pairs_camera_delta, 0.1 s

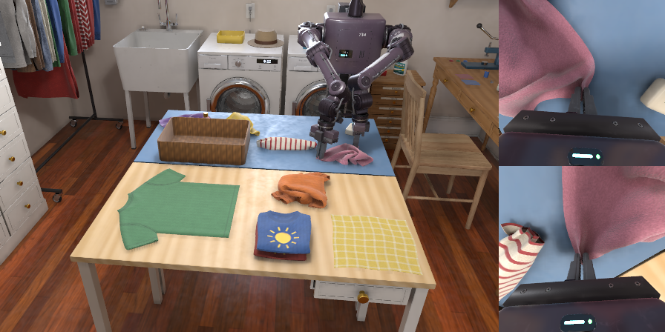R 296 -44 1736, -10 90 42, 72 36 -60, 4. L 463 -89 1813, 0 86 51, 18 -50 85, 4. Base. Camera 870, 0 -86 -51

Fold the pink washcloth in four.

R: position x=+0 y=-11 z=-2 rotation rx=+0.3 ry=+1.6 rz=+1.2 grip=+1 | L: position x=+3 y=-10 z=-5 rotation rx=+0.8 ry=-0.2 rz=-0.1 grip=+1 | base forward=+0 left=+0 turn_left=+0.0
